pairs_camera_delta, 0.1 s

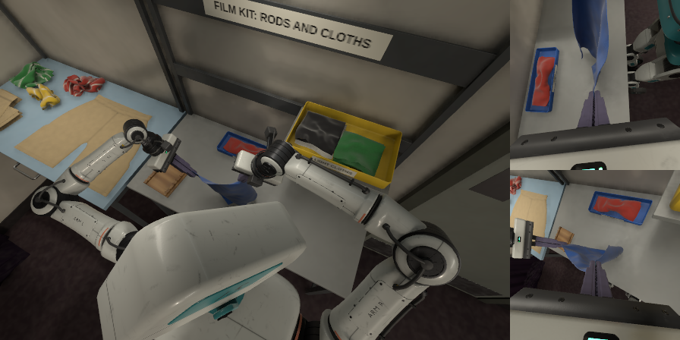R -39 25 733, -35 20 92, 90 35 26, 2. L -241 12 885, 46 50 74, -29 87 -41, 2. Base. Camera 973, -1 -49 -87

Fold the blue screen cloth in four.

R: position x=-4 y=+7 z=+3 rotation rx=-0.6 ry=-1.7 rz=+5.6 grip=-2 | L: position x=-13 y=-15 z=-14 rotation rx=+1.6 ry=-4.3 rz=+4.2 grip=-2 | base forward=+0 left=+0 turn_left=+0.0
